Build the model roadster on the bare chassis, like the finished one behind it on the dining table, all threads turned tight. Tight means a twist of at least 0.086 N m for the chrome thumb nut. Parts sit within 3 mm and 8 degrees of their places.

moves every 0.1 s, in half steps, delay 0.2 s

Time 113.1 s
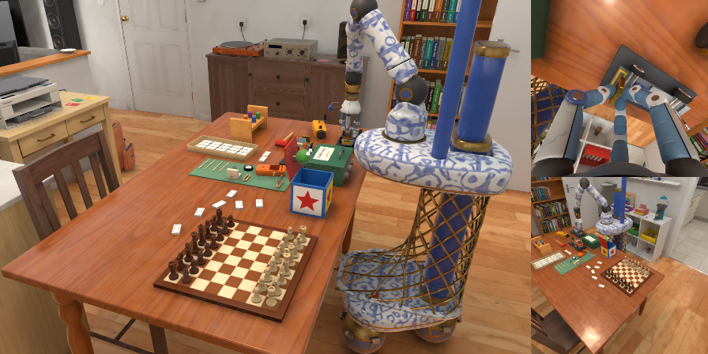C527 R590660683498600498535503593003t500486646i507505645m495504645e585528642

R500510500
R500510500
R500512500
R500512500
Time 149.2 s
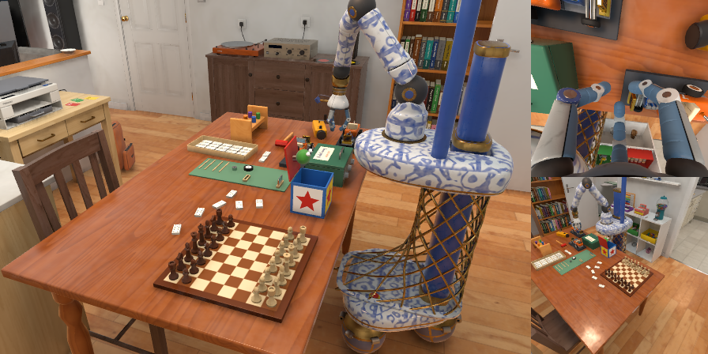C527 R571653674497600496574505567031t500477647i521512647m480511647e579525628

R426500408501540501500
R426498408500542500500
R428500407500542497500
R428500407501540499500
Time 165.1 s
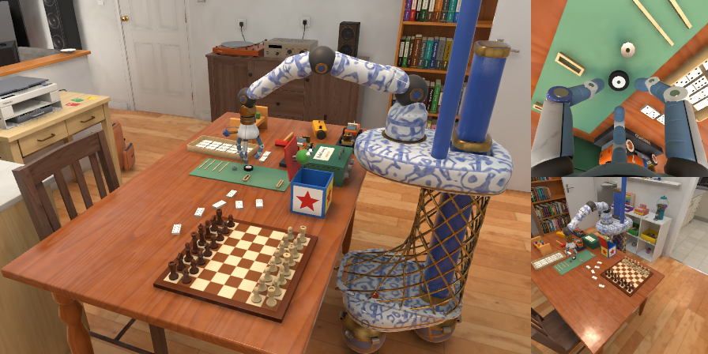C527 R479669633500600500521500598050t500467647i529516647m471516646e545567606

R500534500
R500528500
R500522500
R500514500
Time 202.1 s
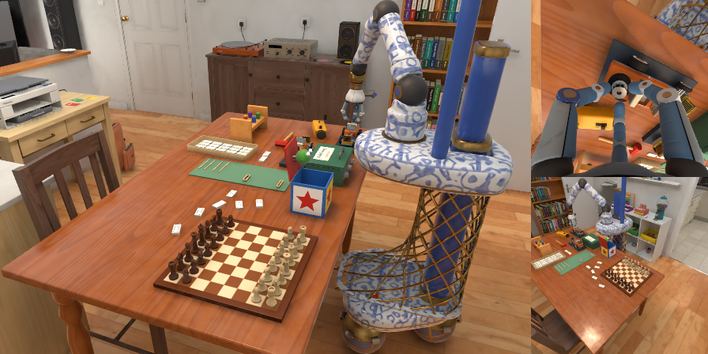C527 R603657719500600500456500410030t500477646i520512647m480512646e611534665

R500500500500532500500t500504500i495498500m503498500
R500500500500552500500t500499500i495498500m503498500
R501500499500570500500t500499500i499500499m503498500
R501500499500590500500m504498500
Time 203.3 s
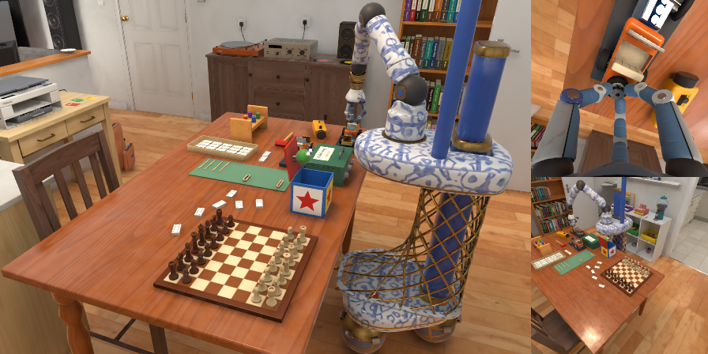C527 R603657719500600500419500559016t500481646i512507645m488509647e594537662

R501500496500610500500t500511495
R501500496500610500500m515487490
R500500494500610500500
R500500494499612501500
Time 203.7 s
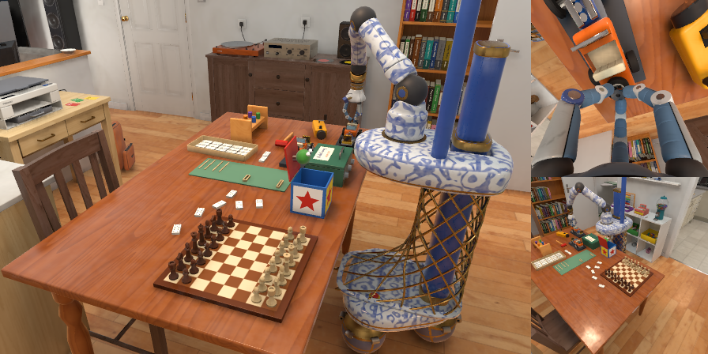C527 R603658719500600500491500600015t500482646i511508645m488509647e587541660

R498500496499610501500e463524491
R498500496500610500500
R497500495500610500500
R497500495501610501500i488492493m515485489
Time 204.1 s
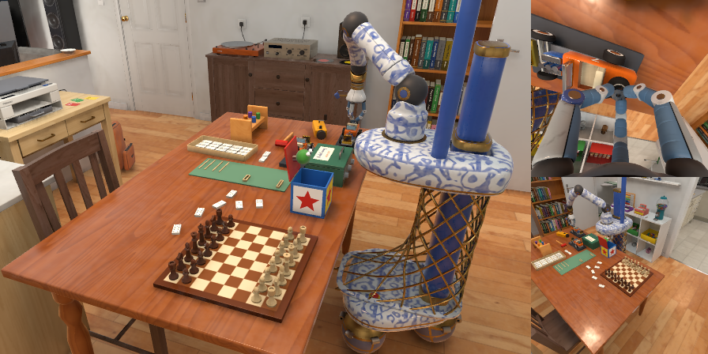C527 R604658719500600500569500572015t500483646i511508645m489510647e579546659

R498500496501610501500
R497500497500610500500e468530493
R496500496500610500500
R497500497501610501500
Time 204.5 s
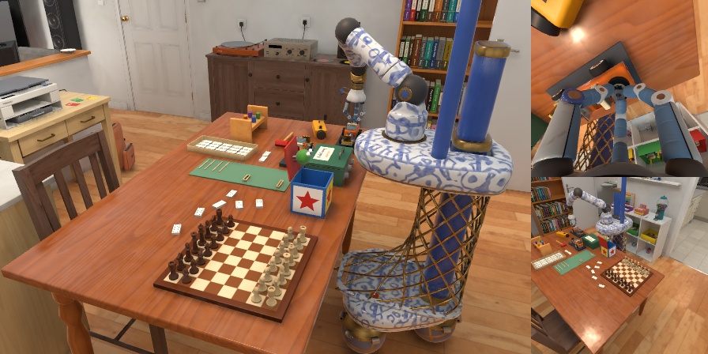C527 R604658719500600500600500496015t500483646i512508645m489509646e573552657

R499500499501610501500
R497500500501610501500e476530494
R497500500501610501500
R497500500500612500500t500510495i487494493m513485489
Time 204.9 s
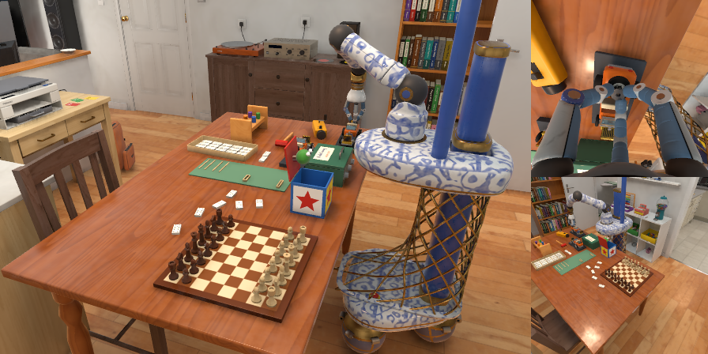C527 R603658719500600500563500422015t500482646i512508645m489509646e567557656

R499500501500608500500
R499498501501592501500e487522497
R501500501501570501500
R501500501500538500500
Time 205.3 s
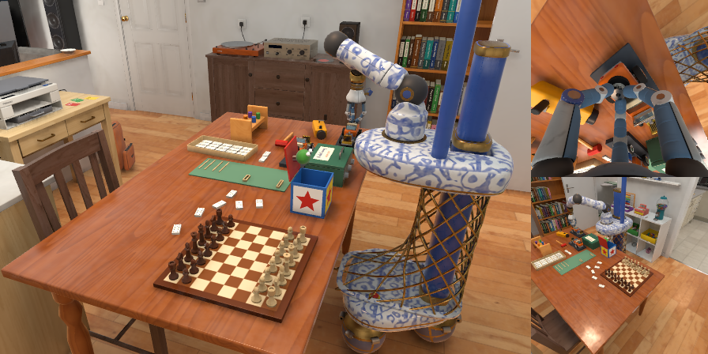C527 R603658719500600500486500401015t500482646i511508645m488508646e564562655

R501498501500512500500
hold
hold
R503498503500496500500t500505498i494497497m507493495
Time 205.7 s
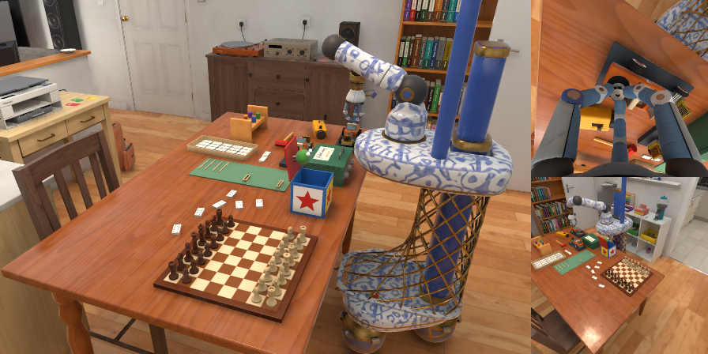C527 R603658718500600500462500408015t500482646i511508645m488508646e563563654

R503498503500492500500t500501500i500500501m501500500
R500498503499482499500t500499500i501500500m499500500
R501498501499468499500t500498500i501500500m499500500
R501498501500448500500t500497500i501500499m499500499e506492502
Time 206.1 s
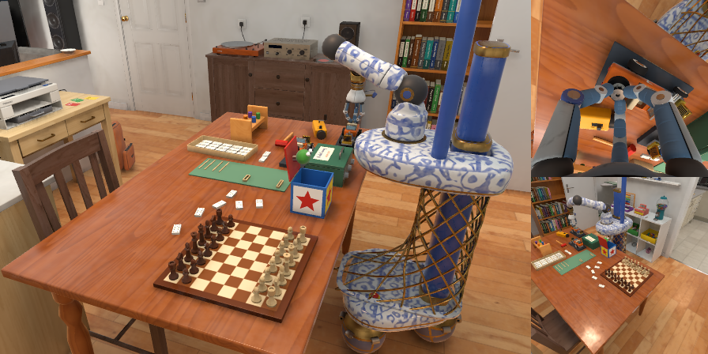C527 R603657719500600500465500406017t500481646i512509646m487509647e563563655

R500498500500430500500t500497500i502500499m498501499
R500498500499412499500i503500499m498501499
R501498499499398499500i503500499
R500498500500392500500i503501500m497502500e517476505
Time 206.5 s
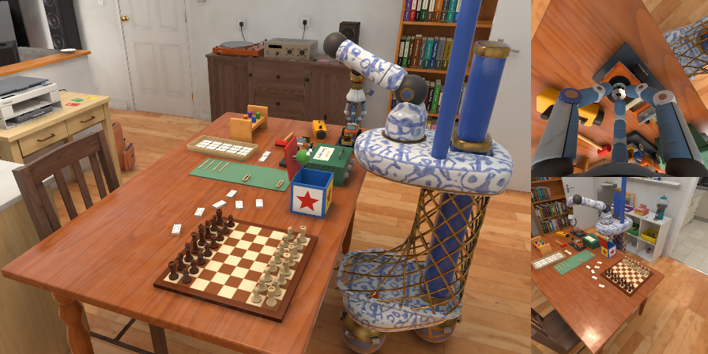C527 R603657719500600500509500400022t500478646i514511645m485510646e565560655

R500498500500392500500i503501501m496502500
R499500499499392499500t500499500i503501502m497501501
R500500500499390499500i503501502
R500498500499390499500e523476504
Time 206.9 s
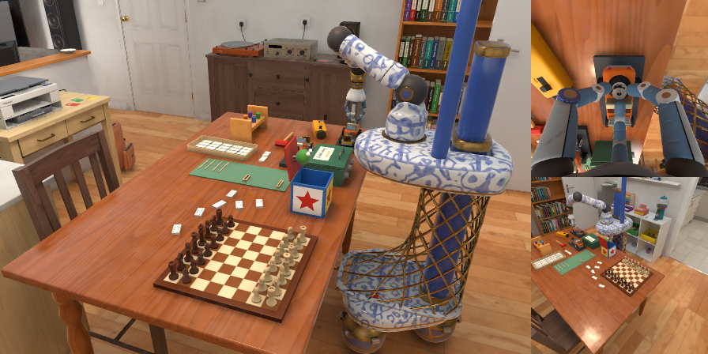C527 R603657719500600500572500431027t500478646i517511645m482511646e568555656

R500498500500392500500
R499500499499392501500i501500500
R500500500499392499500
R499500501499392499500e524480506
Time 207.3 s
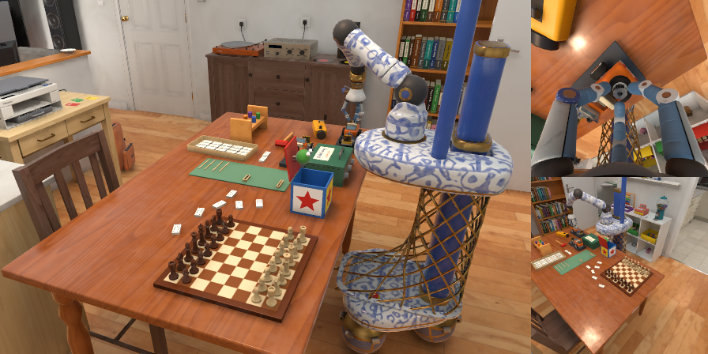C527 R603657719500600500598500518030t500477646i520512647m480512647e576548657

R500498500500392500500
R500498500500392500500
R500500500499392499500
R499502499499392499500e527486508
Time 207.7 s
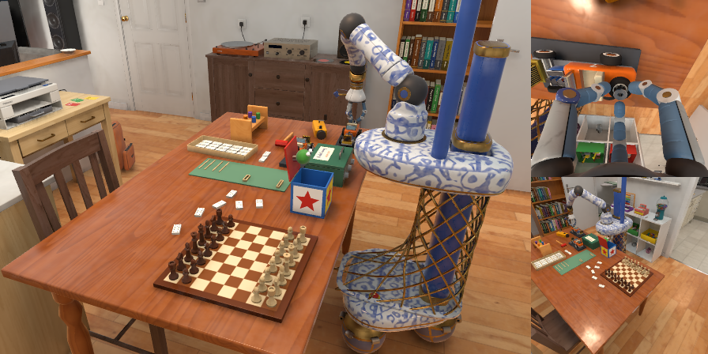C527 R603657719500600500553500585030t500477646i520512647m480512647e583543659

R499502499499394499500
R500502500499410499500
R500502503499432501500
R500502500499462501500
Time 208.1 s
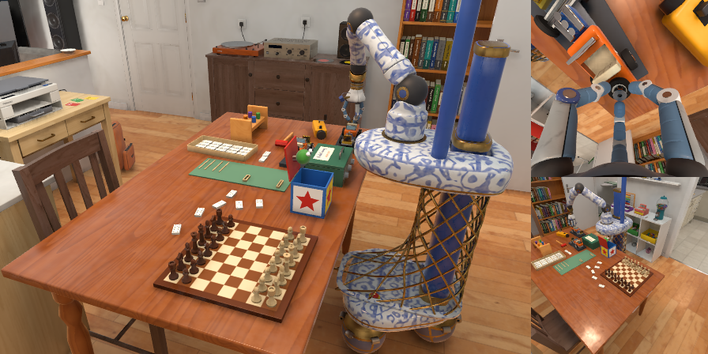C527 R603657719501600500475500597030t500477646i520512647m480512647e589539660

R499500499500488500500
hold
hold
hold
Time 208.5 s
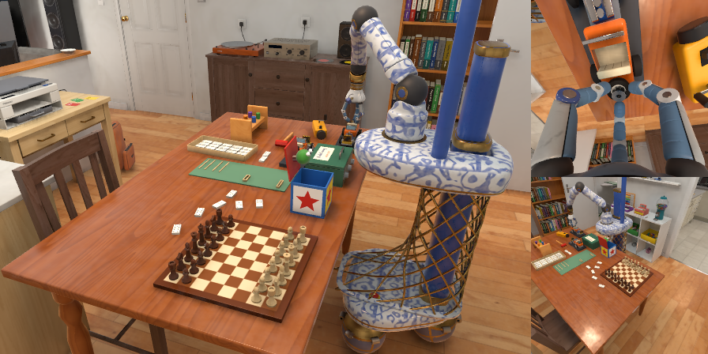C527 R603658719500600500452500588030t500477646i520512647m480512647e591539661

hold
R500500500500502500500t500504500i496497500m505497500
R501500501500504500500
R501498501500512500500t500504500i496497500m505497500
R501498499500522500500t500504501i495498500m505497500
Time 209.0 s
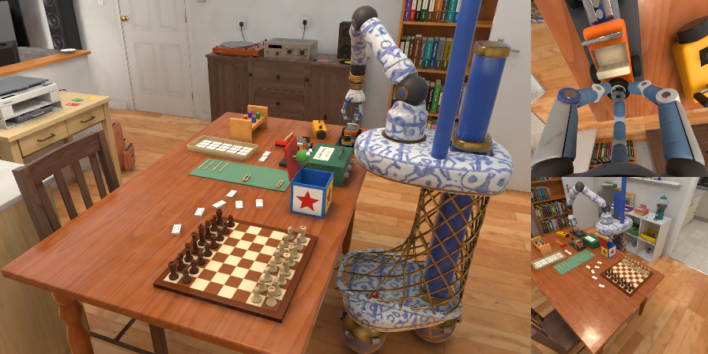C527 R603658719500600500454500589024t500480646i518510647m483510647e591539661

R500500497500536500500t500504500i495498500m501499499
R499500499500552500500t500505500i495497500m500499499
R499500499501566501500t500502499i498499499m504496498
R501500499501574501500t500507497i492495495m512491494
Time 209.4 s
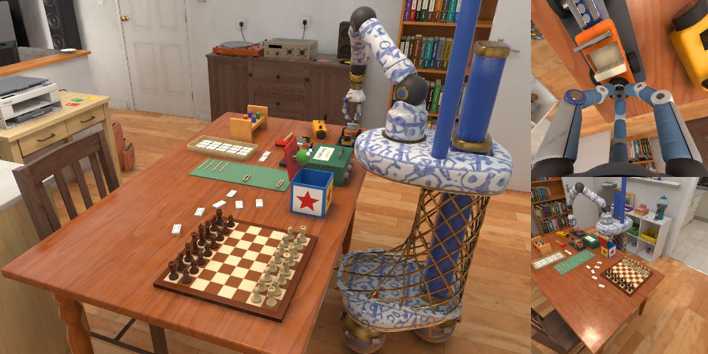C527 R603657719500600500480500598018t500483647i514508647m484511647e588540660

R501500499500576500500t500512493i485490490m520487489e470518495
R500500500500578500500t500516491i480487486m523485485
R500500497500578500500t500515492i480488487m521485486
R500500497500578500500
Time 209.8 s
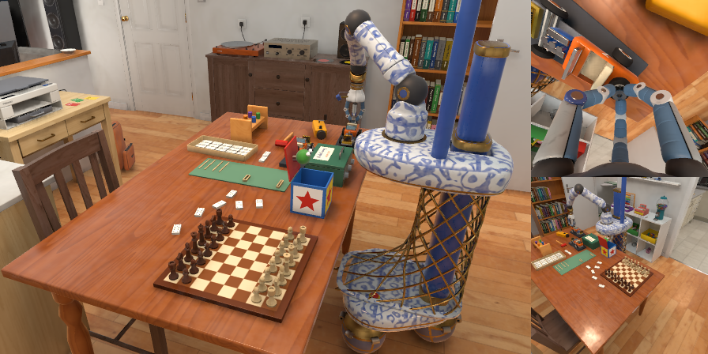C527 R603658719500600500530500595015t500485646i513508646m487510647e584542659

R500498497501578501500m519484487
R500498497501578501500
R500500497500578500500
R500498497500578500500e474522493
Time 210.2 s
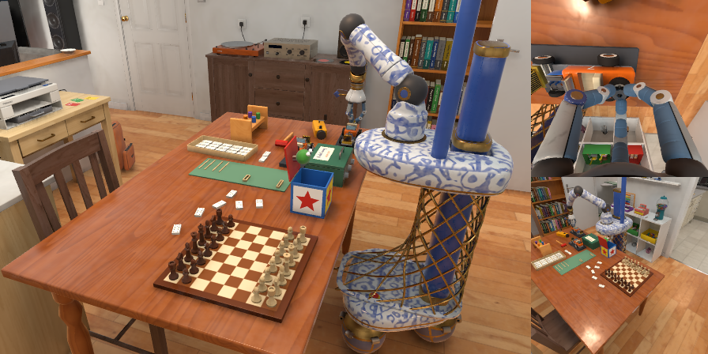C527 R603658719500600501583500555015t500485646i513508646m488510647e578546658

R500498497500578500500
R500498497500578500500i479489486m518484487
R500498497501578501500
R500498497501578501500
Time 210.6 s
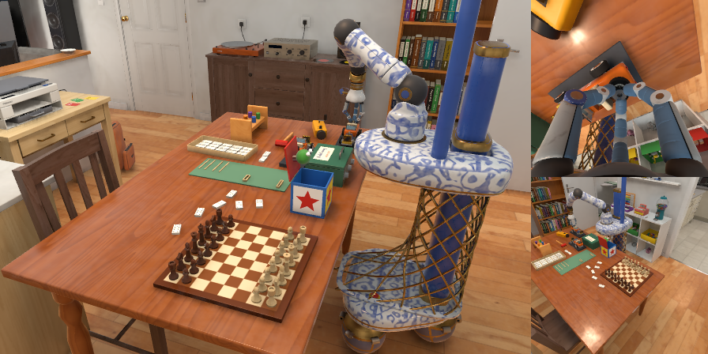C527 R603658719500600500600500498015t500485646i513507646m488510647e573551657

R500498497500580500500
R500498497500580500500e478524494
R497498497500578500500i479490487
R499498499500578500500
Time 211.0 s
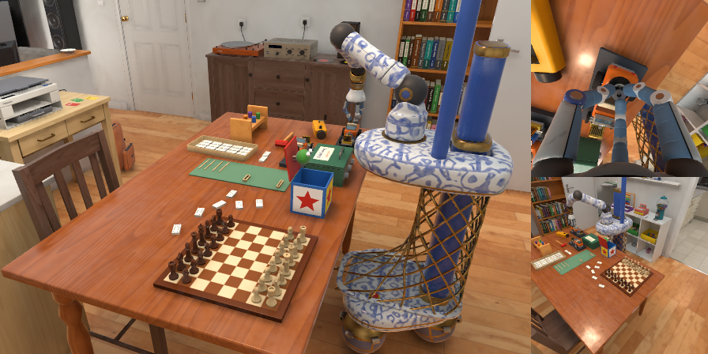C527 R603658719500600500581500441015t500484646i513507646m488509647e569555656

R499498499501578501500
R499498499501578501500
R499498499500578500500e484522497
R499498499500578500500
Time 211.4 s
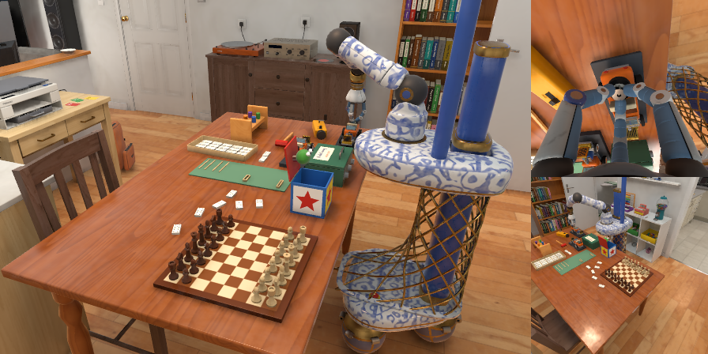C527 R603658719500600500533500406015t500484646i513507646m487509647e566559656

R499498499500578500500
R499498499500576500500
R499498499501566501500
R499498499501550501500e491514498
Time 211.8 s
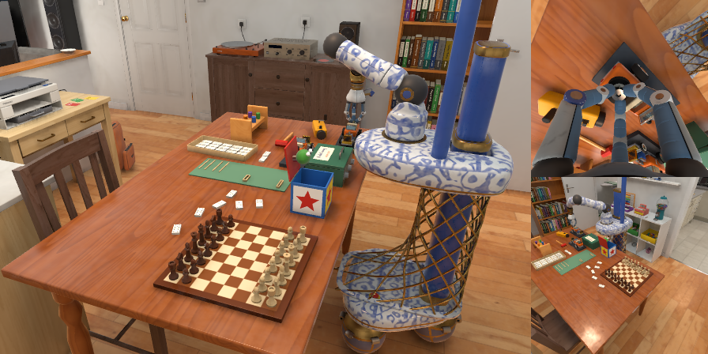C527 R603658719500600500475500403015t500484646i513507646m487509647e564563655

R500498500500528500500
hold
hold
R500498500500496500500t500512494i485492491m514489491
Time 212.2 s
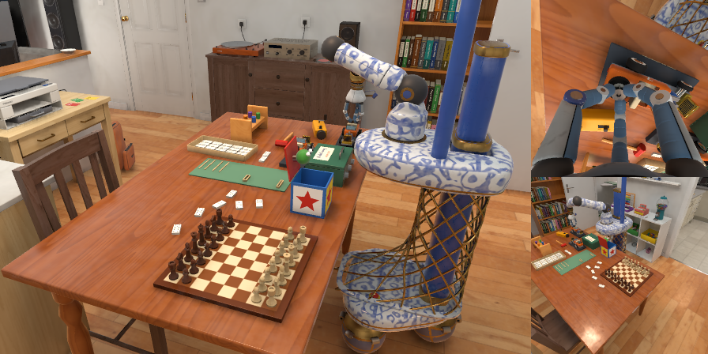C527 R603658719500600500452500412015t500484646i513507646m487509647e562565655

R500498500500492500500t500504498i495497497m505496497
R500498500500482500500t500499500i501500500m499500500
R500496500500470500500t500499500i501501500m499501500
R500496500499450499500t500498500i501501500m499501500
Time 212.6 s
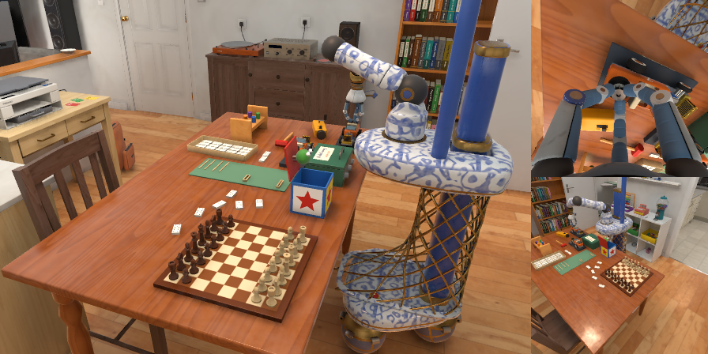C527 R603658719500600500459500409017t500483647i514508646m486509647e563564655

R500496500499428499500t500498500i501501500m499501500
R500498500500408500500t500495500i505502500m495503500e510482501
R499498499500396500500
R499498499499392499500i504502500
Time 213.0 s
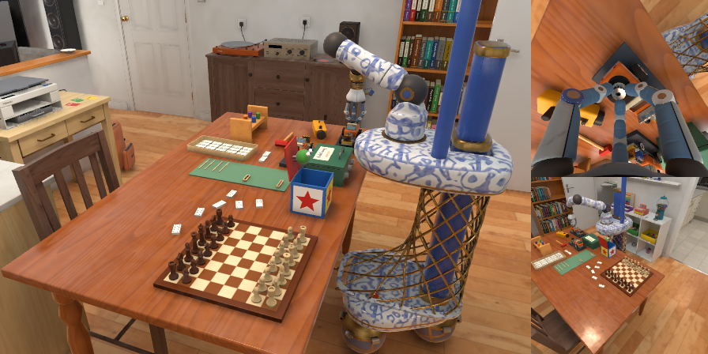C527 R603657719500600500510500401023t500479647i516510647m484510647e565561655

R500498500499390499500m498500500
R501500501500390500500e520476504
R500500500500390500500
R500500500499390499500
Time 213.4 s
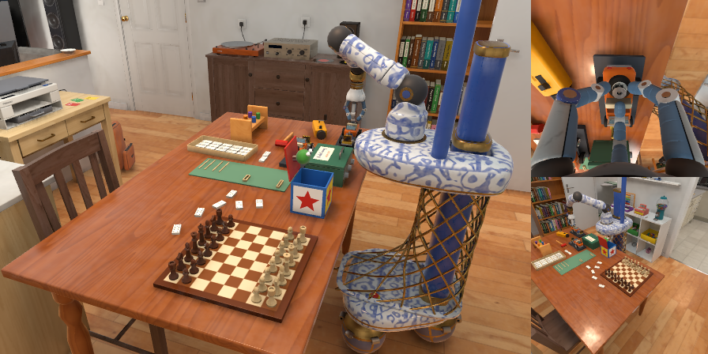C527 R603657719500600500581500441030t500476647i520511647m480512647e569555656

R500498500499390499500
R500498500500390500500e524474506
R500500500500388500500
R500500500499388499500
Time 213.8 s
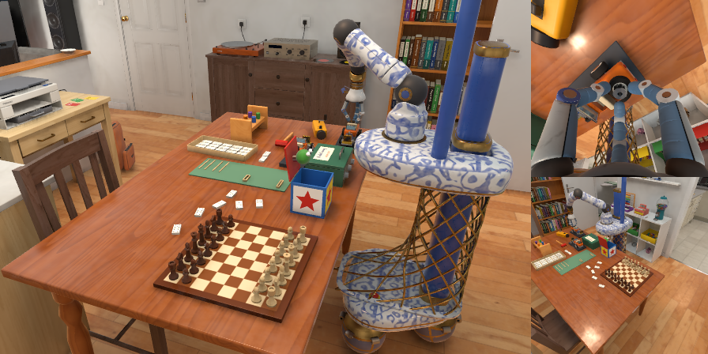C527 R603657719500600500598500522031t500476647i520511647m480512647e574549657

R500500500499390499500
R500500500499390499500
R500498500497390500500e532480507
R500498500499390501500
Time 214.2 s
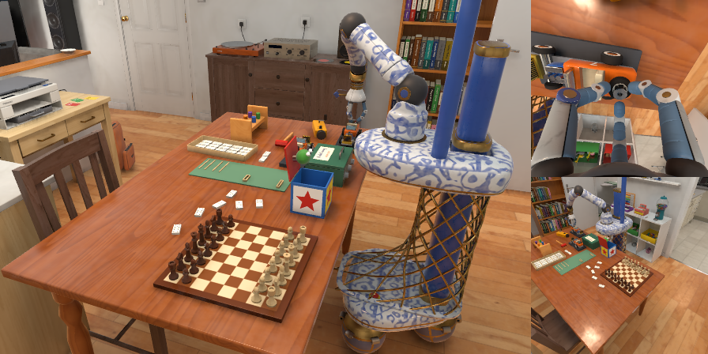C527 R603657719500600500548499588030t500477647i520512647m480512647e582543659

R500500500500390500500
R500500500500390500500
R499500499499390499500
R499500499499390499500e529488507
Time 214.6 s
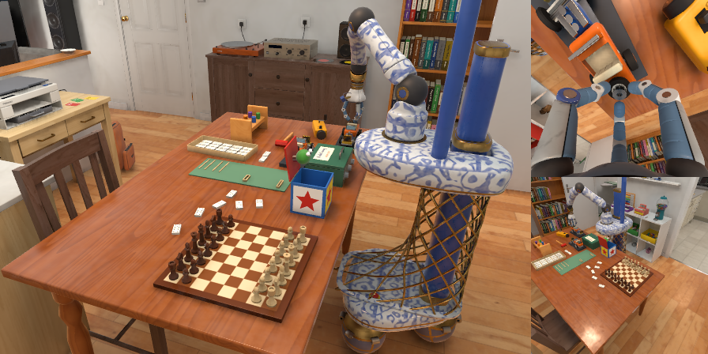C527 R603657719500600500466500594030t500477647i520512647m480512647e590539660

R499498501500390500500
R500500500500390500500
R500500500500390500500
R499498499499390499500
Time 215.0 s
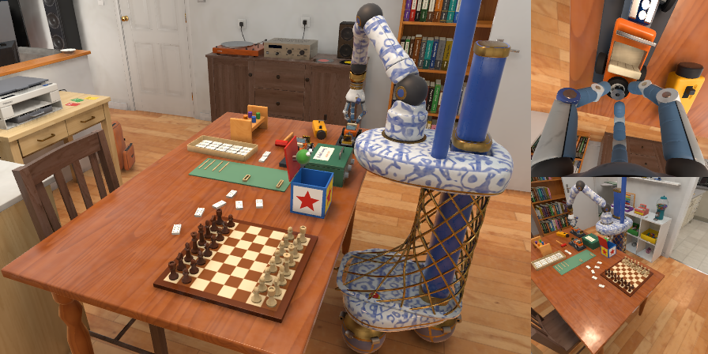C527 R603657719500600500407500536030t500477647i520512647m480512647e598536662

R500498500500390500500e530494505
R500500500500390500500
R500504500500394500500
R500504500500408500500
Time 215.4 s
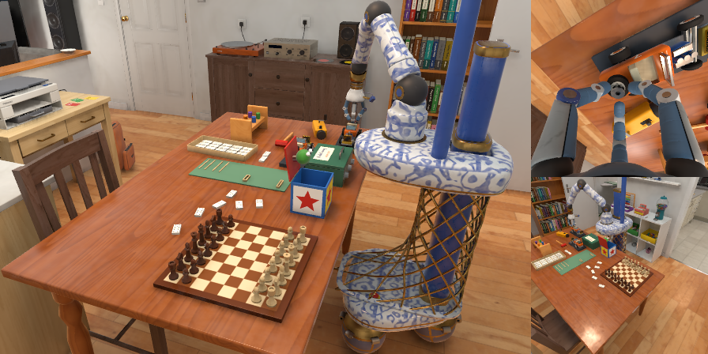C527 R603657719500600500411500454030t500477647i520512647m480512647e605535664

R500502500500430500500
R499500499500462500500
R500500500500488500500
hold
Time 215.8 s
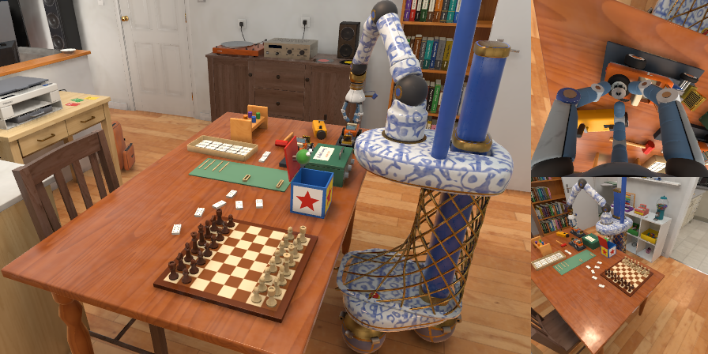C527 R603658719500600500447500415030t500477647i520512647m480512647e610534665

hold
R500500500500504500500t500503500i498499500m503498500
R500500500500508500500t500505500i496497500m505497500
R500500500500518500500t500505500m505497500
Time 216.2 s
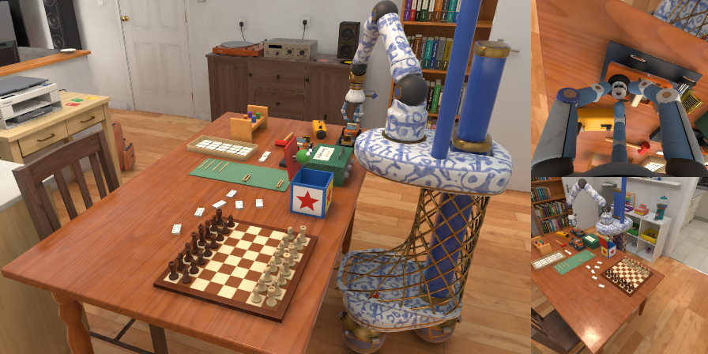C527 R603658719500600500447500415029t500477647i520511647m480511647e610534665

R500500500500530500500t500505500i496497500m505497500
R500500500500550500500t500501500i495498500m505497500
R500500497500572500500i495498500m505497500
R500500497500590500500t500503499i498499499m502499499
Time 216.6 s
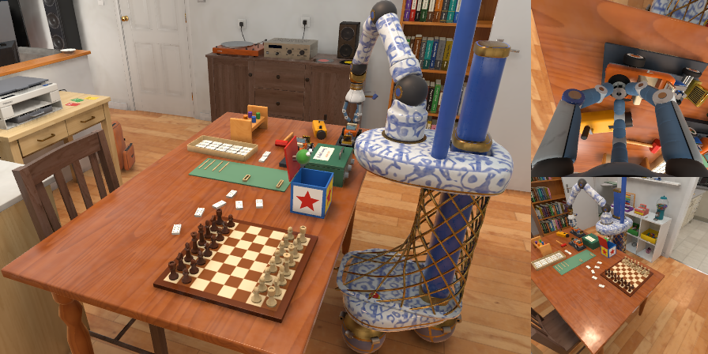C527 R603658719500600500428500431019t500481647i516509647m486508647e608535665

R501500499500604500500t500510496i492496495m509495495
R500500500500610500500t500517492i485492490m516490489e457508491
R500500500500610500500t500519490i482490488m519486486
R501500499500610500500t500518491i483490489m518485486
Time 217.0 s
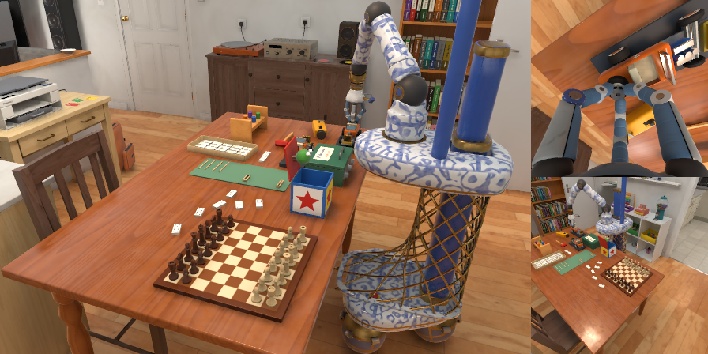C527 R603658719500600500400500500015t500482647i513507646m489509647e601536663

R501498499500610500500i484490490
R501498499500610500500m517484487
R501498496500610500500m517483487
R501498496500610500500e461516490
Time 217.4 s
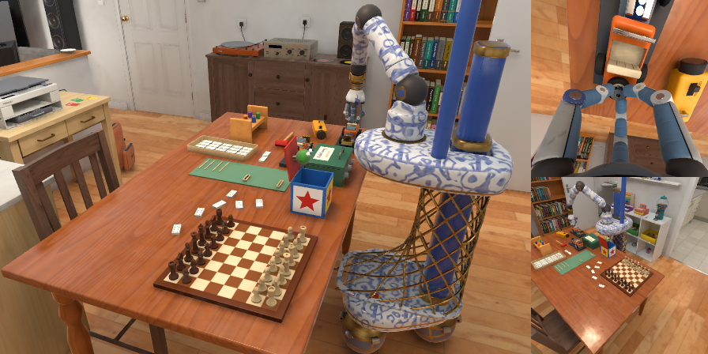C527 R603658719500600500434500575014t500483646i512507645m490510646e593538662

R501498496501610501500i483490490m515481487
R498498496501612501500
R498498496500612500500t500516492i481492489m514479487
R498498496500610500500m512477487e461524492
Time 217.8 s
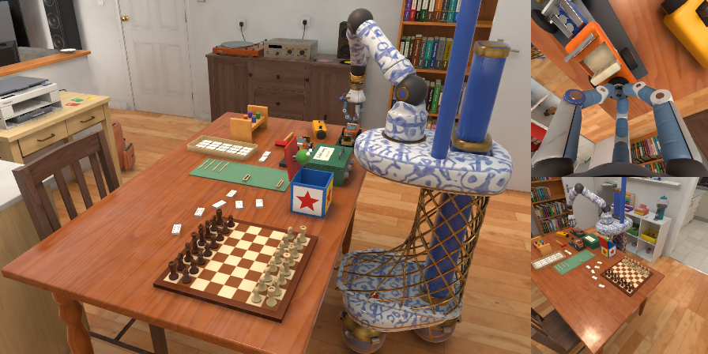C527 R603658719500600500512500599015t500483646i514505646m491511646e585542660

R498498496501606501500
R501498496501580501500t500516492i482497491m510473487
R501498496499552501500t500516491i483501492m509471486
R498498496499540501500t500517491i483503493
